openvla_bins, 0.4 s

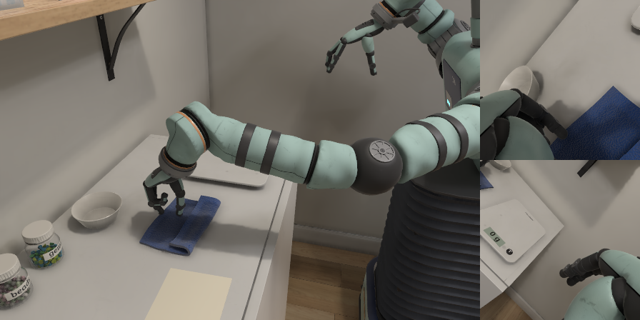R 260 -211 847, 1 86 50, -96 -13 23, 81, tips 13 -10 103, 18 89 104, 3 90 105. L -138 98 707, 14 88 45, 94 3 -34, 16, tips 13 -20 104, 13 -59 105, 5 -37 60. Camera 1270, 0 -86 -50

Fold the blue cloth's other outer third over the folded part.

128 128 128 128 128 128 255 128 128 128 128 128 128 128 128 128 108 130 133 130 125 134 50 128 128 128 128 128 128 128 128 129
